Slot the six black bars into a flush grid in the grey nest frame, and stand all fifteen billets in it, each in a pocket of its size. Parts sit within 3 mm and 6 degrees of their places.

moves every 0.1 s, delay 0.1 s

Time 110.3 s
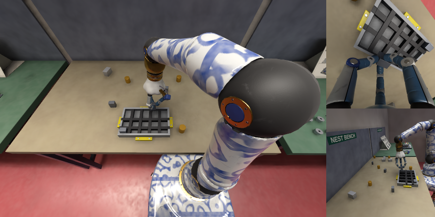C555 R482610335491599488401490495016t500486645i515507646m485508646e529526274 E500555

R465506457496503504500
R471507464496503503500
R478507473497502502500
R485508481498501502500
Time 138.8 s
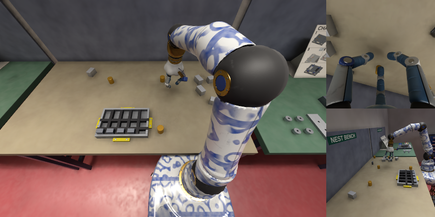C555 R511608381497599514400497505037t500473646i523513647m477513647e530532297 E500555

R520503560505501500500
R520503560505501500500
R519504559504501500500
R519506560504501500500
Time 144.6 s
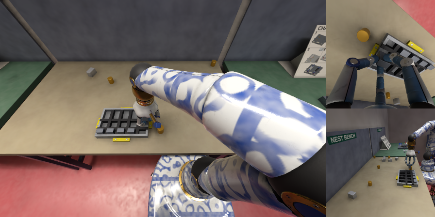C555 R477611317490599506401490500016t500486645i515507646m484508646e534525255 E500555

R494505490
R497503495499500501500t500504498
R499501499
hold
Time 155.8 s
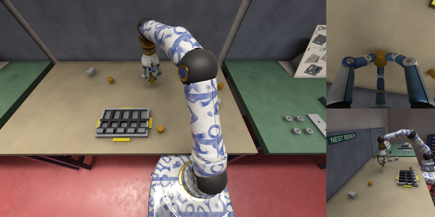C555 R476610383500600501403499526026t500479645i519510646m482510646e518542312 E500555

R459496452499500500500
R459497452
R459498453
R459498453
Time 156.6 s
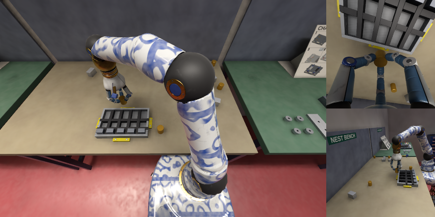C555 R441609343500600501403500526026t500479646i519510646m482510646e508536296 E500555

R461505455
R467505461
R474506470
R482507479
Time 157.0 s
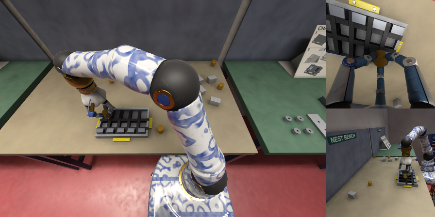C555 R427612326500600500403500526026t500479646i519510646m482510646e501538294 E500555

R487508484
R493506491
R497503496
R500501500
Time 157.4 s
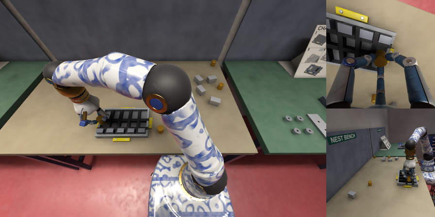C555 R423615322500600500403500526026t500479646i519510646m482510646e499539293 E500555

hold
hold
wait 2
R501501498500500501500
R502504496
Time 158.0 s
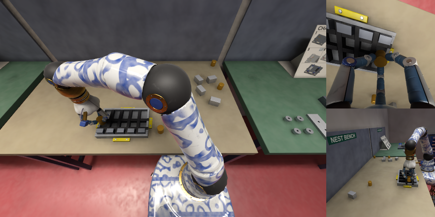C555 R423615322500600500403500526026t500479646i519510646m482510646e499539293 E500555

R501504497500500501500
R500502499
R500502500
R501502500
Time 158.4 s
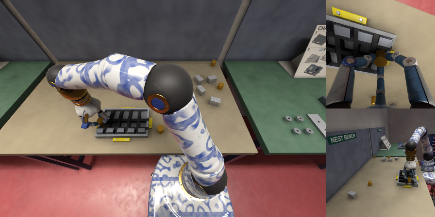C555 R423617321499600500403499526026t500479646i519510646m482510646e499538293 E500555

R500502500t500510496i483493492
R500502500
R500502500
R501502500
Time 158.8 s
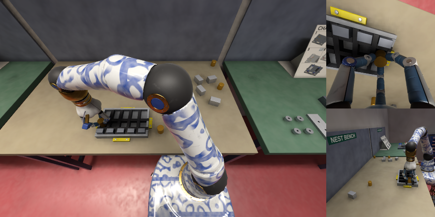C555 R423619321498600500403499526026t500479646i518510646m482510646e499538293 E500555

hold
hold
hold
R500501499
R500504499
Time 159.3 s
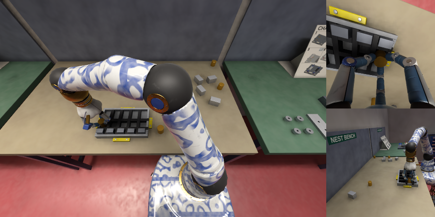C555 R424619321498600500403499526026t500479646i518510646m482510646e499538293 E500555

R500506500
R500507500t500508497i488494494m513493494
R500505500t500503499i496498498m505498498
R500502500t500499500i501500500m499500500
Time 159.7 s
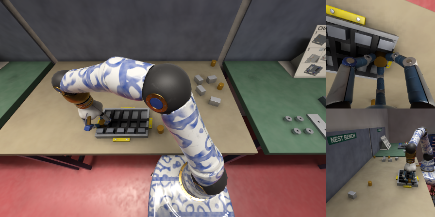C555 R423622321499600500403499526027t500478646i518510646m481510646e498539293 E500555

hold
hold
R501497500
R501493500t500498500i501501500m498501500
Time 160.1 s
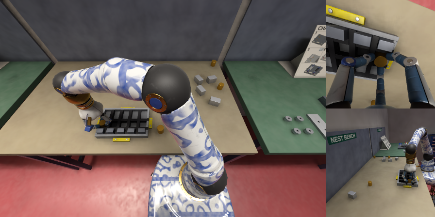C555 R423622321499600500403499526030t500477646i520511646m480511647e499539293 E500555

R500491500i501502500
R500492500
R500495500i501501500m498502500
Rt500499500i501501500
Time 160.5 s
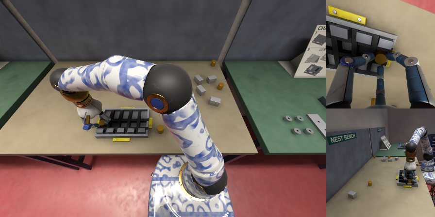C555 R423619321498600500403498526034t500475646i521512646m478512647e499538293 E500555

Ri501501500
hold
R501499500t500497500i503502500m498501500
R504495500
R510489499m498501500
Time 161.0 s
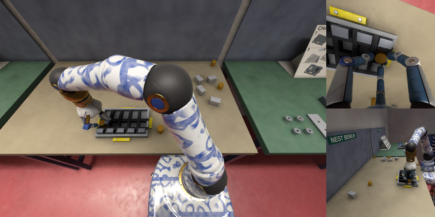C555 R424618321498600500403499526039t500472646i524514646m476514647e500538293 E500555

R523485498
R536485497
R548488496
R556490496500500499500
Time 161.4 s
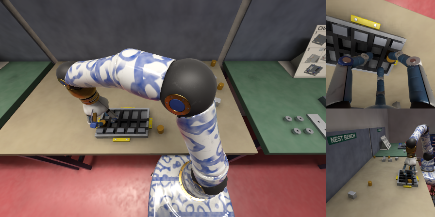C555 R438613319498600500403498526042t500472646i525515646m475514647e511531286 E500555

R559493496
R560496495499500498500
R559499495
R559501495
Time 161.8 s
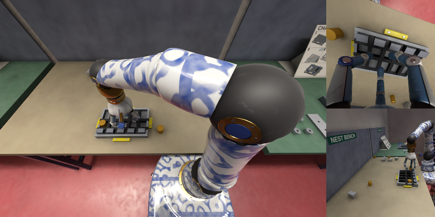C555 R463611318498600500403498526042t500472646i525515646m475514647e527525271 E500555

R559503495500500498500
R557505496
R547507496
R537509497
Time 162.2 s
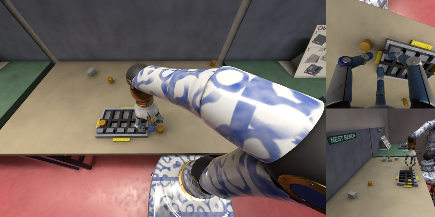C555 R485613316499600500403498525042t500472646i525515646m475514647e536525257 E500555

R525509498
R516509499
R509507500
R504505500
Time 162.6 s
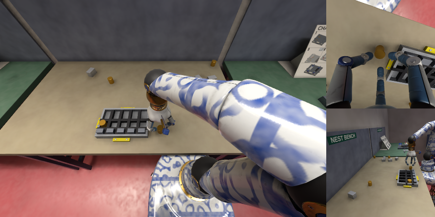C555 R493617315499600500403499525042t500472646i525515646m475514647e538526253 E500555

hold
hold
hold
R500502499
R500505498500501499500
